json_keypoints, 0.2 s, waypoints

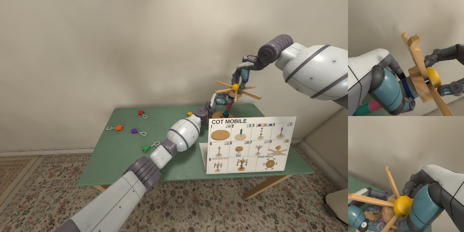R 847 -414 298, 0 1 -100, 99 -10 0, 61, tips 21 17 153, 34 98 155, 9 99 155. L 845 -405 214, 0 -99 14, -100 0 0, 28, tips 22 -25 153, 22 -91 154, 9 -56 78. Base. Head -2 43. Camera 229 -3 645, 73 -3 -69, -4 -100 0
{"right": {"points": [846.8, -415.1, 418.4, 806.7, -410.1, 298.3, 887.6, -418.6, 298.5], "thumb": [21.2, 16.8, 152.7], "index": [33.7, 98.5, 154.6], "middle": [9.2, 98.6, 154.5]}, "left": {"points": [844.9, -285.8, 197.9, 821.2, -404.8, 214.3, 869.5, -404.6, 214.4], "thumb": [21.6, -24.7, 153.1], "index": [22.3, -90.6, 154.4], "middle": [8.7, -56.0, 78.2]}, "base": [0.0, 0.0, 0.000], "head": [-0.042, 0.756]}

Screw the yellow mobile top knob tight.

{"right": {"points": [845.8, -415.1, 424.4, 803.5, -409.9, 304.4, 888.7, -418.8, 304.5], "thumb": [21.2, 14.8, 153.8], "index": [33.7, 100.5, 154.6], "middle": [9.7, 100.7, 155.1]}, "left": {"points": [844.0, -286.3, 199.3, 827.7, -405.4, 215.5, 862.2, -405.1, 215.7], "thumb": [21.5, -23.7, 153.1], "index": [22.3, -89.6, 154.4], "middle": [8.7, -55.6, 78.6]}, "base": [-0.1, -0.1, 0.000]}
